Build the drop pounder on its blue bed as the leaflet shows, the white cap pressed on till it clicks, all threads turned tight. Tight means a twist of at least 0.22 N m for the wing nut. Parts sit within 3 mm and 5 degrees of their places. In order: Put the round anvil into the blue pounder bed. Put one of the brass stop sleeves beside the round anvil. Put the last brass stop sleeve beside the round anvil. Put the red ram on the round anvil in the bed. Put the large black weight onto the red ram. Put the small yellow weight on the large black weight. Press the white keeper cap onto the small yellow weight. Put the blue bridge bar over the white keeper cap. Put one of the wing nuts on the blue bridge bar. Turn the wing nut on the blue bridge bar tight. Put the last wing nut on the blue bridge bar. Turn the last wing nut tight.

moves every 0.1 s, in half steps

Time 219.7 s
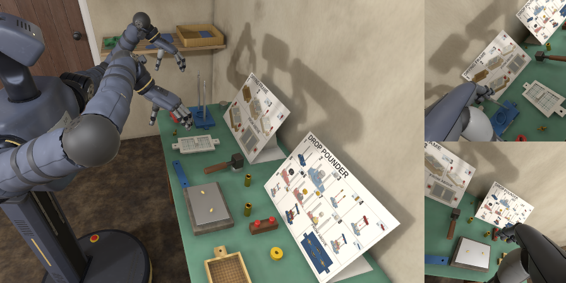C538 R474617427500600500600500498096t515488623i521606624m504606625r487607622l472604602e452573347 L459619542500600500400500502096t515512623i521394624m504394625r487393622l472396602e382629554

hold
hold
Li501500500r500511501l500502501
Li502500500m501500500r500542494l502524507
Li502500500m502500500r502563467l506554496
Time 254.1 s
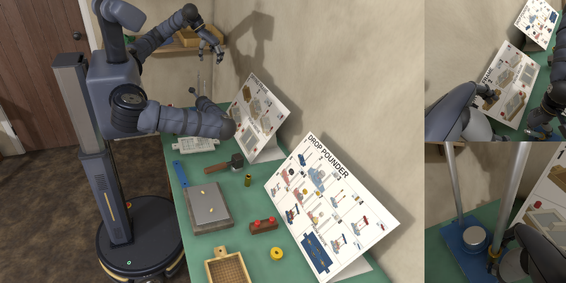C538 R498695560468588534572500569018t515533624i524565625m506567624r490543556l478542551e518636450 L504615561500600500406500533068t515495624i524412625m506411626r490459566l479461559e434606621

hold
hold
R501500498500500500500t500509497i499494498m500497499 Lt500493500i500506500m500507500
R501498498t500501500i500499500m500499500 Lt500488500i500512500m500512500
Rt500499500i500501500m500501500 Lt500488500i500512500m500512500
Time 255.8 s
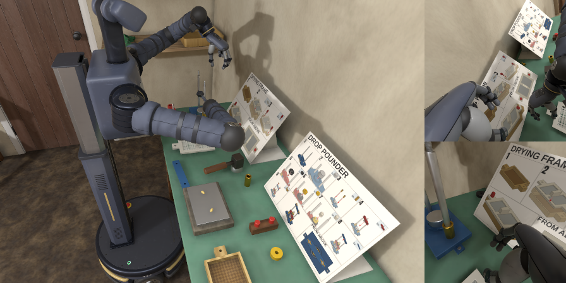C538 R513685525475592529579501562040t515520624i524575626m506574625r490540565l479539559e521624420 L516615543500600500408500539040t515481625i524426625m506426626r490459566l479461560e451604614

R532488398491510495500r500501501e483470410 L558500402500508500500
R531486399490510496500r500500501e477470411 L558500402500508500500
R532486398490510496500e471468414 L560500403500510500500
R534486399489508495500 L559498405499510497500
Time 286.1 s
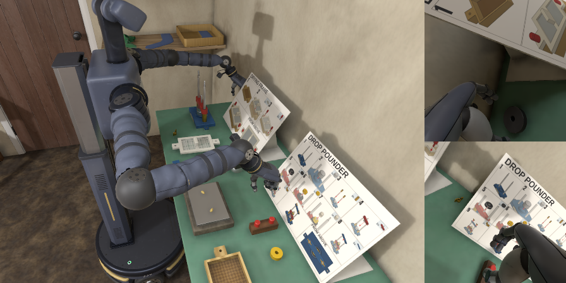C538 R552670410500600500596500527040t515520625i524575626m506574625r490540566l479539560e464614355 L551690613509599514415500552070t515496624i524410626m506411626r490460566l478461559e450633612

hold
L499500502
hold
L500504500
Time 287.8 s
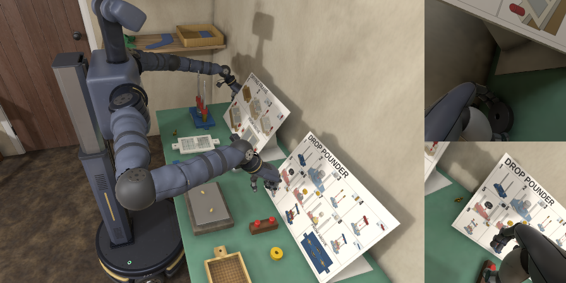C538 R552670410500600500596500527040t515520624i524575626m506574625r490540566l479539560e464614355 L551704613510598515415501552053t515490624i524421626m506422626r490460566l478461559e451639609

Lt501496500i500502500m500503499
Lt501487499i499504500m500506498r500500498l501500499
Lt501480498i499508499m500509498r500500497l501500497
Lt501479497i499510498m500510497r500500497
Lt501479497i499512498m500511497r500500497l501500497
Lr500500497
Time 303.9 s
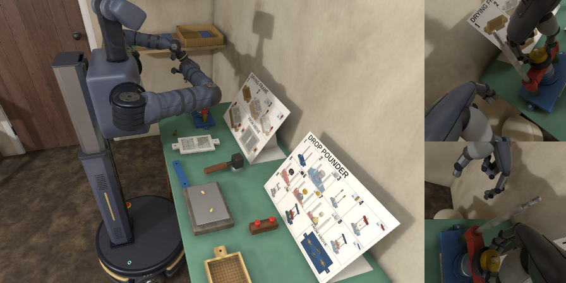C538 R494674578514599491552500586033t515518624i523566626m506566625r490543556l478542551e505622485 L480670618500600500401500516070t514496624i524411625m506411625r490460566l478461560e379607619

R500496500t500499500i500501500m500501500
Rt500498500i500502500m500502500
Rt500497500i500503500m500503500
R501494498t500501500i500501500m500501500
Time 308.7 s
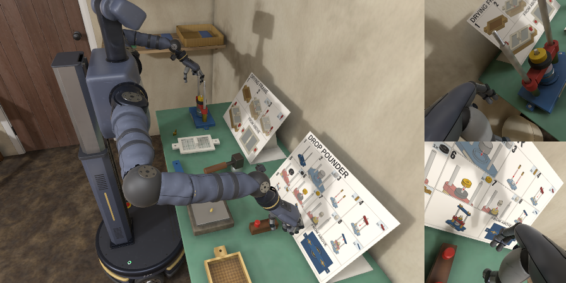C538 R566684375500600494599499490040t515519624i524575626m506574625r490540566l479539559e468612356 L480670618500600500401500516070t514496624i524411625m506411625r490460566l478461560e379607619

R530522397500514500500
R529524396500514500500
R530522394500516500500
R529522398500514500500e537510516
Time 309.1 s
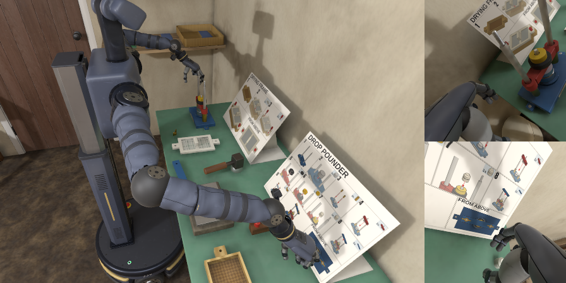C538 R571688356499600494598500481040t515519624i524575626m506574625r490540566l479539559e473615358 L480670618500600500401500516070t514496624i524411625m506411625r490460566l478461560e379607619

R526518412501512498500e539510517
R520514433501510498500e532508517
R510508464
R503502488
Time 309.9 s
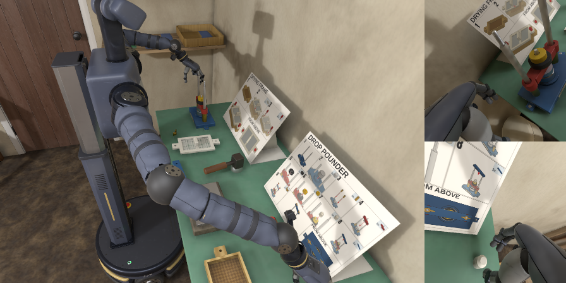C538 R576692338499600495596500473040t515519624i524575626m506574625r490540566l479539559e480616361 L480670618500600500401500516070t514496624i524411625m506411625r490460566l478461560e379607619

hold
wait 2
R501524503
R501546503t500504500i500494499m500496500
R501556503t500505500m500495500
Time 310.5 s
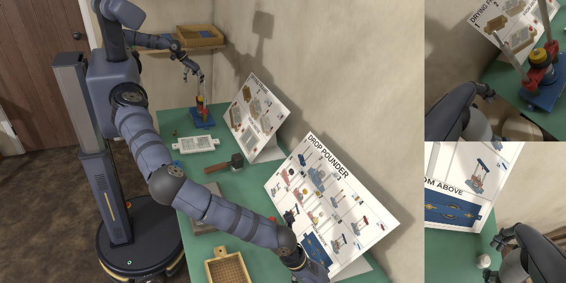C538 R576696339499600495596500473040t515519624i524575626m506574625r490540566l479539559e481618362 L480670618500600500401500516070t514496624i524411625m506411625r490460566l478461560e379607619

R500548500t500505500i500494500m500495500
R500528500498500499500t500504500i500496500m500495500
R500508500t500504500i500496500m500495500
Rt500504500i500495500m500495500
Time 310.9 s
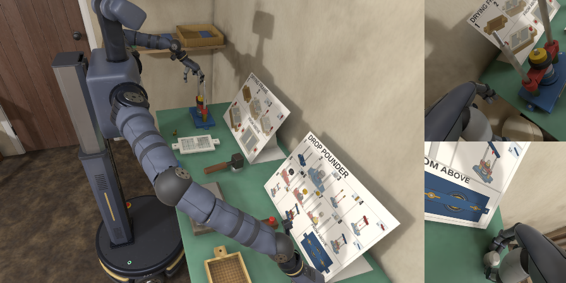C538 R576704339499600495596500473027t515525624i524567625m506567625r490540566l479539559e484621364 L480670618500600500401500516070t514496624i524411625m506411625r490460566l478461560e379607619

Rt500505500i500496500m500495500
Rt499505500i500495500m500495500
Rt500501500i500499500m500499500
Rt500508498i499497499m500498499r500500499l500500499
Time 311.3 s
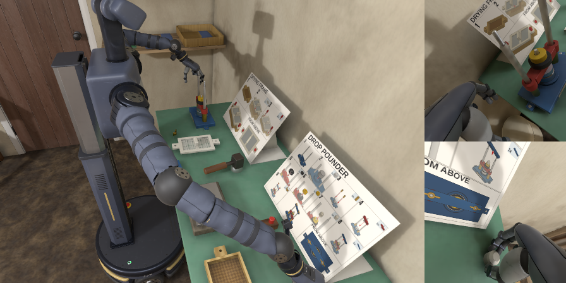C538 R576704339499600495596500473020t515528625i524563626m506563626r490540566l479539559e483621364 L480670618500600500401500516070t514496624i524411625m506411625r490460566l478461560e379607619

Rt501514496i499494498m500495497r500500497l501500497
Rt502518494i499492497m500492496
Rr500500497l501501497
Rt501517495i498490497m499491497r500500497l501501497
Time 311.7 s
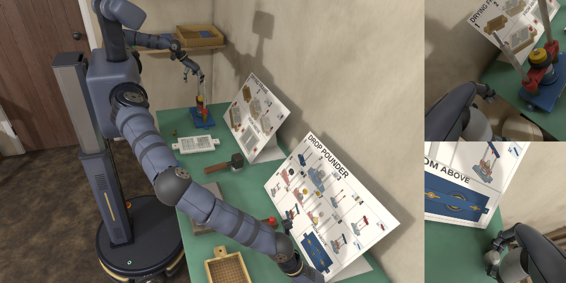C538 R576704339499600495596500473018t516530624i524563625m507562625r490540563l479539556e483621364 L480670618500600500401500516070t514496624i524411625m506411625r490460566l478461560e379607619

hold
Rr500500497l500500498
hold
R500498500r500501497l500500498
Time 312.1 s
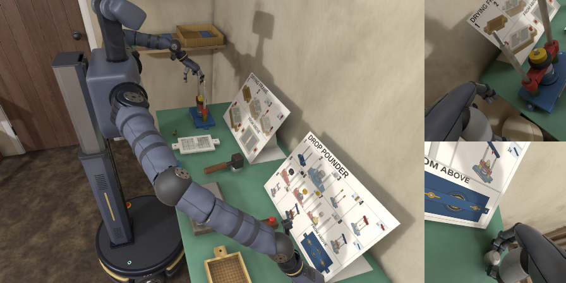C538 R576704339499600495596500473018t515530624i524562625m505562625r490540559l479540553e483621364 L480670618500600500401500516070t514496624i524411625m506411625r490460566l478461560e379607619

R500480500
R498460503
R495440520500498500500r500501499l500501499
R493428542500492500500
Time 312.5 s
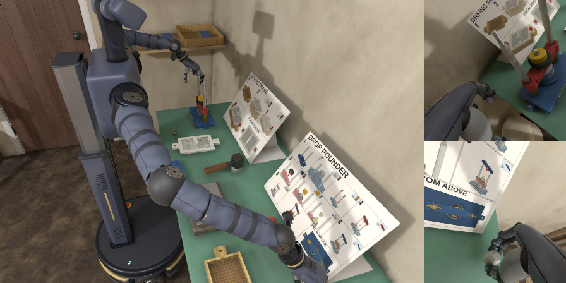C538 R576694341499600495596499474018t515529624i524562625m505562625r490541557l479540552e480617362 L480670618500600500401500516070t514496624i524411625m506411625r490460566l478461560e379607619

R489434568500488500500
R485448589501484503500r499501499l500501499
R483456600502482501500
R483456600502482501500
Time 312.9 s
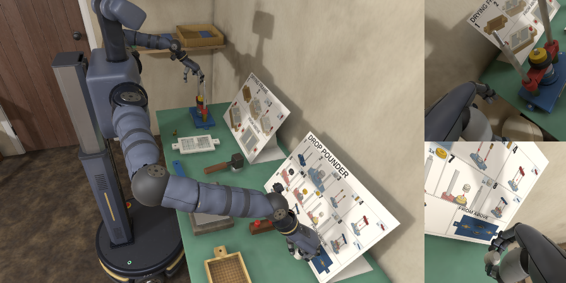C538 R572683360500600494599500485018t515529624i524562625m505562625r490542556l478541551e472613358 L480670618500600500401500516070t514496624i524411625m506411625r490460566l478461560e379607619

R483456600500482500500
R483456600500482500500
R483458600502482501500
R483456600502482501500
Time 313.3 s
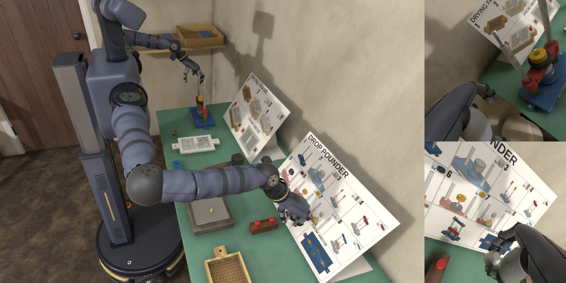C538 R569673382501600494600499498018t515529624i524562625m505562625r490542556l478542551e470612357 L480670618500600500401500516070t514496624i524411625m506411625r490460566l478461560e379607619

R483456600501482503500
R482456599501482503500
R483456600502482501500
R483456600500482500500
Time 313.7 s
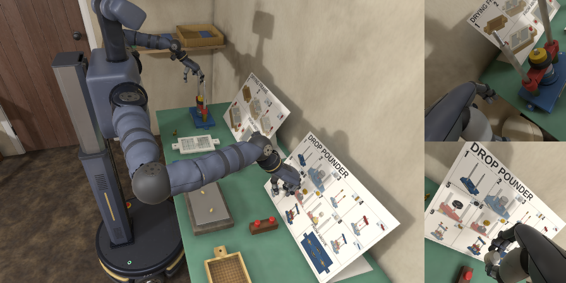C538 R566665400501600494600500510018t515529624i524562625m505562625r490542556l478542551e473612358 L480670618500600500401500516070t514496624i524411625m506411625r490460566l478461560e379607619

R482460599500482500500e531492514 Le501500498
R481462601502482501500e537492516
R477466603502482501500e542494519
R474474604500482500500e544496524
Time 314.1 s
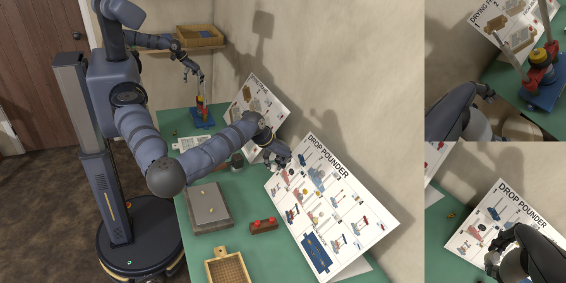C538 R561656425502600495597500525018t515529624i524562625m505562625r490542556l478542551e480611362 L480670618500600500401500516070t514496624i524411625m506411625r490460566l478461560e379607619

R474478604500482500500e546492528 Le501498498
R471486604502482501500
R467492604502482501500
R464496605500482500500
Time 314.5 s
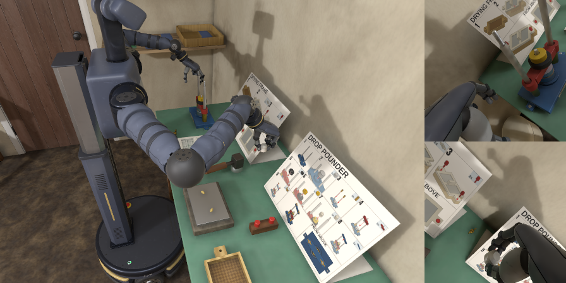C538 R556653445502600495593500536018t515529624i524562625m505562625r490542556l478542551e491610368 L480670618500600500401500516070t514496624i524411625m506411625r490460566l478461560e379607619

R462498604500482500500
R462500604502482501500e553490551
R465500603502482501500e555488560
R465500603500482500500
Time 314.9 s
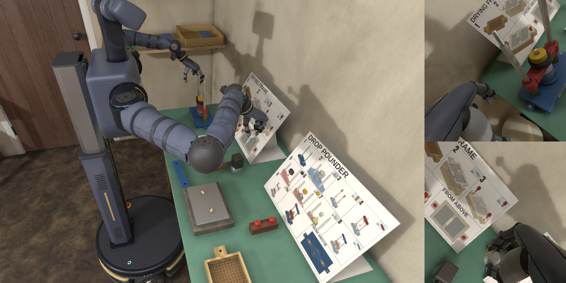C538 R547653470503600495587500550018t515529624i524562625m505562625r490542556l478542551e503608379 L480670618500600500401500516070t514496624i524411625m506411625r490460566l478461560e379607619

R462500604500482500500
R462500604500482500500
R465500603500482500500
R465500603502482501500e542496584
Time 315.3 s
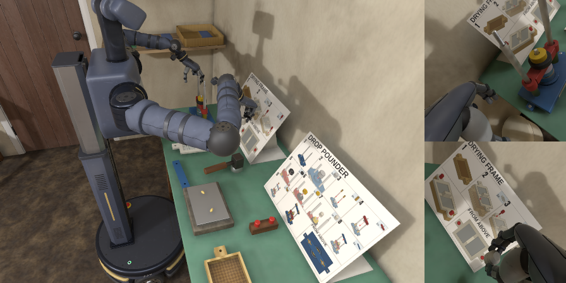C538 R539653492503600495579500561018t515529624i524562625m505562625r490542556l478542551e514608396 L480670618500600500401500516070t514496624i524411625m506411625r490460566l478461560e379607619

R462500604502482501500e537494589
R462500604500482500500e532494593
R463500602500482500500e526496591
R463500602501482498500
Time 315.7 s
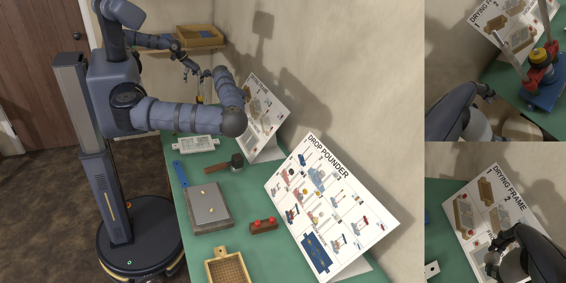C538 R533653512503600496572501570018t515529624i524562625m505562625r490542556l478542551e521607416 L480670618500600500401500516070t514496624i524411625m506411625r490460566l478461560e379607619

R463498602501482498500
R462500604502482501500
R462500604502482501500e501500597
R463500602501482498500e495498596
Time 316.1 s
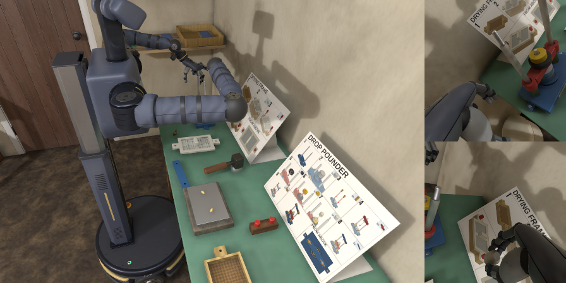C538 R524653537504600496560501580018t515529624i524562625m505562625r490542556l478542551e523607437 L480670618500600500401500516070t514496624i524411625m506411625r490460566l478461560e379607619

R463498602501484498500e489496594
R463500602502484501500e483502597
R463500602502482501500e476500596
R463500602503482499500
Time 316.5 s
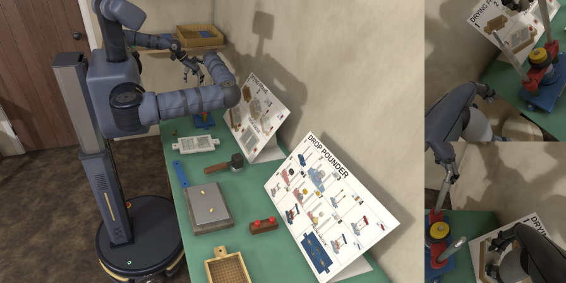C538 R516653559504600497550501587018t515529624i524562625m505562625r490542556l478542551e520607458 L480670618500600500401500516070t514496624i524411625m506411625r490460566l478461560e379607619

R460502600501482498500
R451508595501480498500
R434524572503478499500
R423538545503478499500
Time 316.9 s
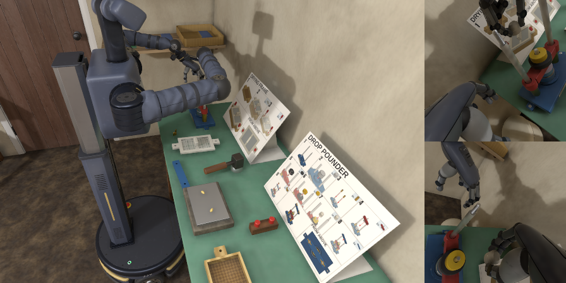C538 R504657577505600498536501593018t515529624i524562625m505562625r490542556l478542551e512610476 L480670618500600500401500516070t514496624i524411625m506411625r490460566l478461560e379608619

R428542514503482499500e489516519
R443538493500486500500e496516507
R469522490500492500500e501510498
hold
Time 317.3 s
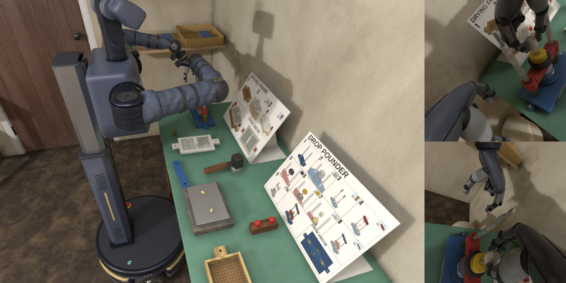C538 R494663577505600498528500596018t515529624i524562625m505562625r490542556l478542551e511613478 L480670618500600500401500516070t514496624i524411625m506411625r490460566l478461560e379607619

hold
R500498500
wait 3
R500498500
hold
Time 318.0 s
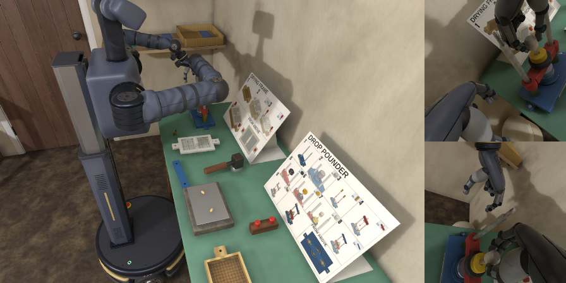C538 R494663578505600498528500596018t515529624i524562625m505562625r490542556l478542551e511613478 L480670618500600500401500516070t514496624i524411625m506411625r490460566l478461560e379607619

hold
hold
R496508495
R493516493
R494520494
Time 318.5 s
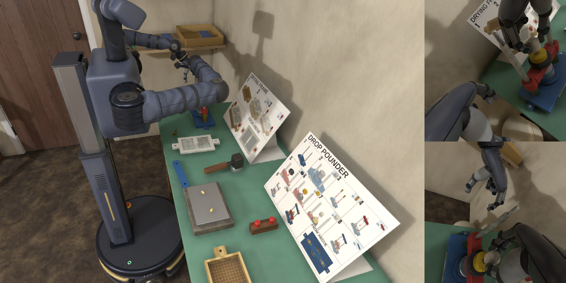C538 R493665577505600498528500596018t515529624i524562625m505562625r490542556l478542551e511614478 L480670618500600500401500516070t514496624i524411625m506411625r490460566l478461560e379607619

R499516497
R501514498
R500514500
hold
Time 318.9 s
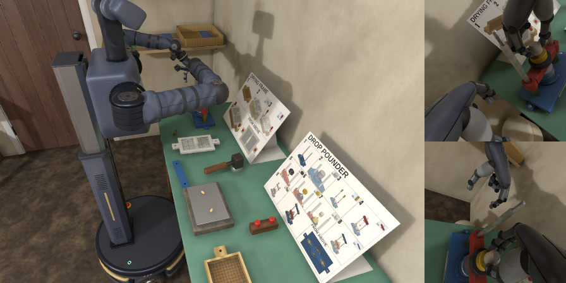C538 R493669577505600498528500596018t515530624i524562625m505562625r490542556l478542551e511616478 L480670618500600500401500516070t514496624i524411625m506411625r490460566l478461560e379607619

hold
hold
R498502499t501524492i498487496m500489495r500501500
R498506499t502526490i498486495m500488494
R498508499t502526490m500487494
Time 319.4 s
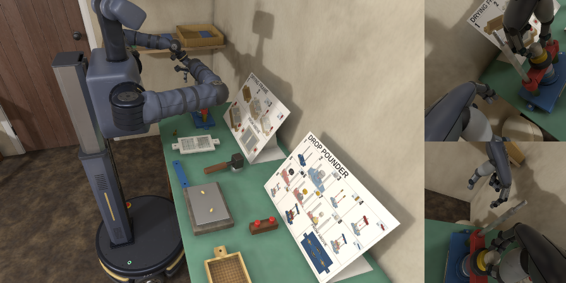C538 R493669577505600498528500596017t514530624i524562625m506562625r490543556l478542551e511616478 L480670618500600500401500516070t514496624i524411625m506411625r490460566l478461560e379607619

R501510498
R500514500t503526490
R500516500e498520499
hold
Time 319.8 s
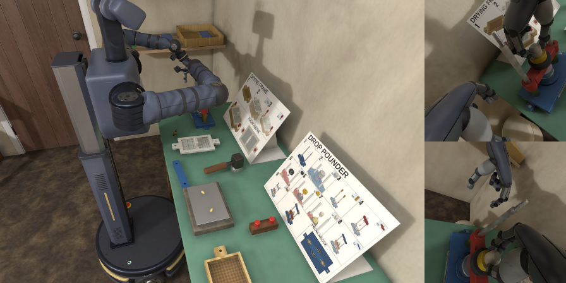C538 R493670577505600499528500596017t514530624i524561625m506562625r490543556l478542551e511618478 L480670618500600500401500516070t514496624i524411625m506411625r490460566l478461560e379607619

hold
R499508497
R499500497
R498496499
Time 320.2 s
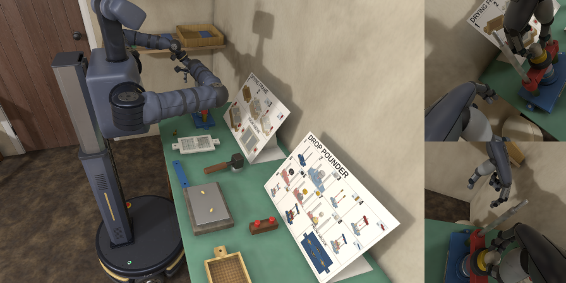C538 R493670577505600499528500596017t514530624i524561625m506562625r490543556l478542551e511618477 L480670618500600500401500516070t514496624i524411625m506411625r490460566l478461560e379607619

R498492499
hold
R498492499
hold
Rt504527490i497486495
Rt503521494i498490497m500490496 Lt501496500i500505500m500504500
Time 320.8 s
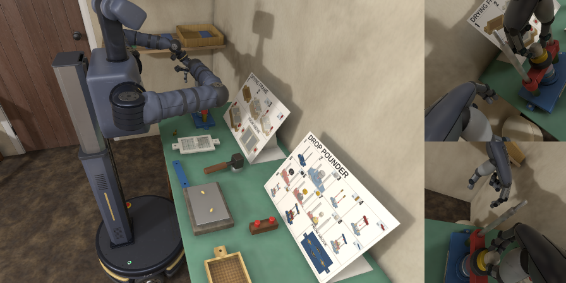C538 R493669577505600498528500596017t515530624i524562625m506562625r490543556l478542551e511618477 L480670618500600500401500516070t514496624i524412625m506411625r490460566l478461560e379607619

R498496499t501507498i499496499m500497499 Lt501489500i500511500m500512500
R498498499t500499500i500501500m500501500 Lt500489500i500506500
R498500499t500498500i500502500m500502500 Lt500496500i500505500m500505500
Rt500497500i500503500m500503500 Lt500497500i500503500m500502500
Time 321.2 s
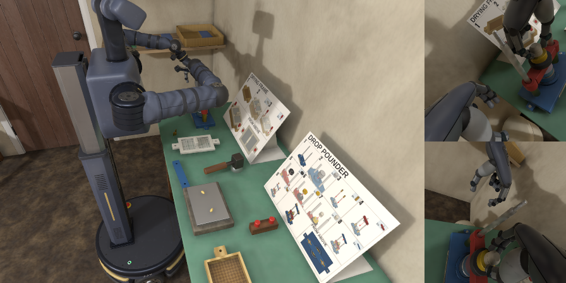C538 R493669577505600499528500596022t514527625i524564625m506564626r490543556l478542551e511618477 L480670618500600500401500516050t515487625i524421625m506422626r490460566l478461560e379607619

Rt500497500i500504500m500504500 Lt500499500i499501500m500502500
R501496498t500492500i500509500m500511500r500498503l500499503 Lt500492499i499504500m500505499r500500499l501500499
R506476501500502500500i500508500m500509500r500499503 Lt500498500i500501500m500501500r500500501l501500500
R516452505500504500500t501495500i500506500r500498506l501498506 Lm500499500r500500501
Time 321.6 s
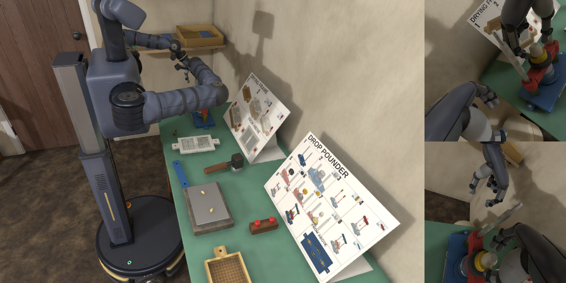C538 R494666577505600498529500596039t514520625i524573625m506574626r490542559l478540553e511617478 L480670618500600500401500516043t515482624i524423625m506425625r490460566l479461559e379607619

R537436513500512500500r500499504l501499503
R559432515500518500500 L504500498
R571440492502524501500r500500502l500500502 L529496487500496500500m500499500
R573454461502528501500r500500502e522468464 L557494476500492500500
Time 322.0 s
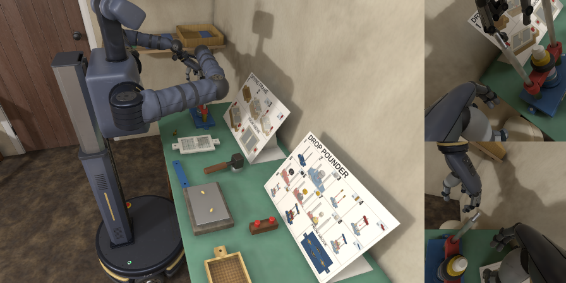C538 R506652577504600498542500591041t515519624i524574625m506575626r490541563l478539557e511611478 L484670617500600500401500515045t515483625i524423625m506423625r490460566l479461560e381608620

R564474429502526501500r500500502 L584490462500488500500
R550490406502524501500r500500502l500500502 L596488454500486500500
R541498399502524501500 L596488444502484501500
R538500399499522502500l501500501 L587490434502484501500
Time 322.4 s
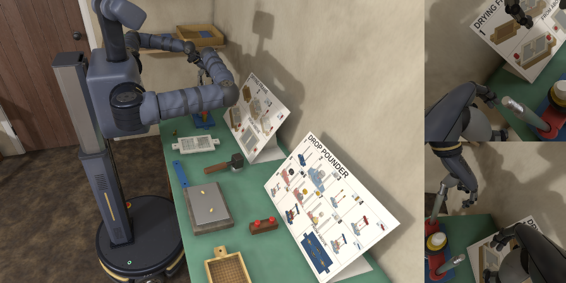C538 R517650558503600499558499581041t515519625i524574625m506575626r490541565l478539559e519608461 L503668606499600500400499504046t515483625i524423625m506422625r490460566l479461560e399613624

R538502399499522502500e524498414 L578492423501484498500
R540502400499522502500e519494411 L566494411501484498500
R539500397499522502500e513496410 L552494400501484498500e590516494
R539500397499522502500e509500409 L539496395501484498500e592512488
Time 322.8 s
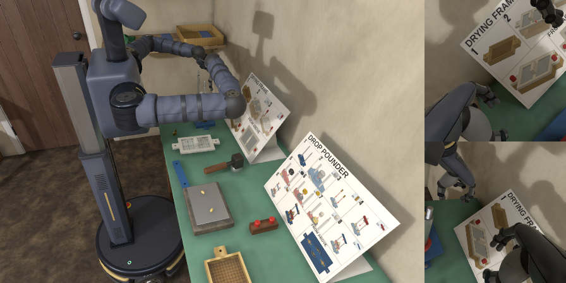C538 R525650536502600499571499571041t515519625i524574625m506575626r490541566l479539559e523608442 L516667586500600501400500492046t515483625i524423625m506422625r490460566l479461560e419618624

R537500398500522500500e503500411 L529498391500484500500e589514484
R534500399500522500500e497502409 L523500390500484500500e594514478
R529500398499524502500e493500409 L522500391500486500500
R526500396499524502500e487504410 L522500391500486500500
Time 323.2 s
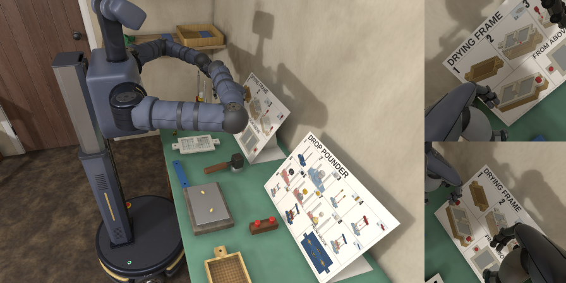C538 R532650514502600499582499557041t515519625i524574625m506575626r490541566l479539559e523608422 L522666563500600501402500481046t515483625i524423625m506422625r490460566l479461560e439621619

R523500394499522502500e480500406 L519504389500484500500
R516500393499522502500 L512506388500484500500
R511500394500522500500 L505510388500486500500
R506500394502522501500 L497514390500486500500
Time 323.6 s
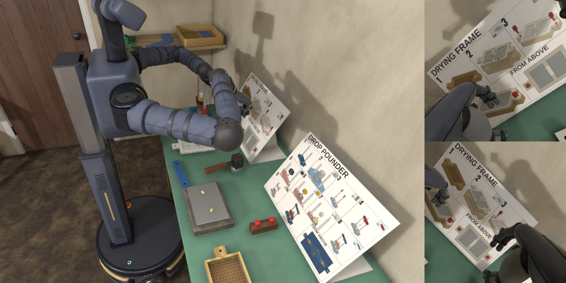C538 R535650494501600499589499545041t515519625i524574625m506575626r490541566l479539559e517609402 L524668542500600500404500471046t515483625i524423625m506422625r490460566l479461560e461625606

R505500393501522503500 L489522392500486500500
R503498396499522502500e449496415 L480526394500484500500e572524413
R501500411499518502500 L472530396500484500500e564528408
R501500433500514500500 L467532397500486500500e558516409
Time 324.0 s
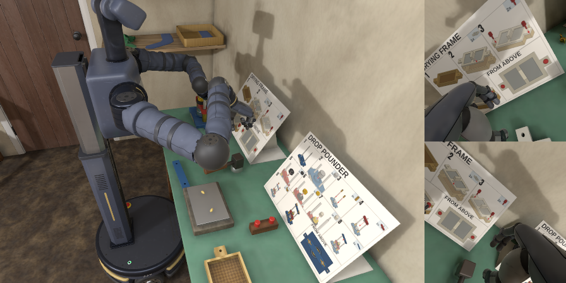C538 R535650470500600500596500529041t515519625i524574625m506575626r490541566l479539559e506609384 L519674516500600500409500459046t515483625i524423625m506422625r490460566l479461560e477631588

R501500463500508500500 L465534401500486500500e558492402
L464534403500486500500e554476400
L464536403500486500500e541498394
L464534405500486500500e526524396
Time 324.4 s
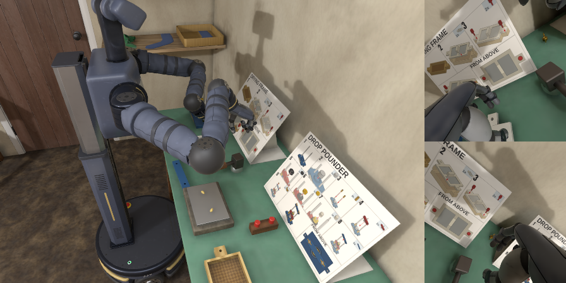C538 R536650468500600500596500527041t515519625i524574625m506575626r490541566l479539559e503609380 L512681498500600501413500451046t515483625i524423625m506422625r490460566l479461560e487630566

L469528417500488500500e513534407
L503500502500500500500
R504502500
hold
hold
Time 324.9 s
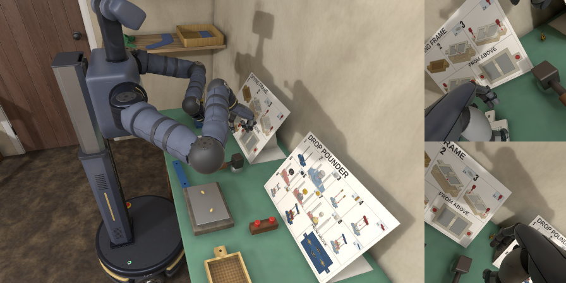C538 R536650467500600500596500527041t515519625i524574625m506575626r490541566l479539559e503609380 L510682495500600501414500450046t515483625i524423625m506422625r490460566l479461560e488631562

L502502501
hold
B492500495
L500500500 B478500484
B463501466
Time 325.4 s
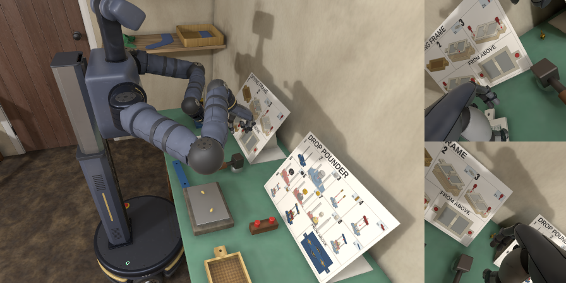C538 R535651468500600500596500527041t515519625i524574625m506575626r490541566l479539559e499609379 L509683495499600501414500449046t515483625i524423625m506422625r490460566l479461560e484631561

R485494493 B452503450
R486494489 L487494490 B445504445
B445504447
B450504454
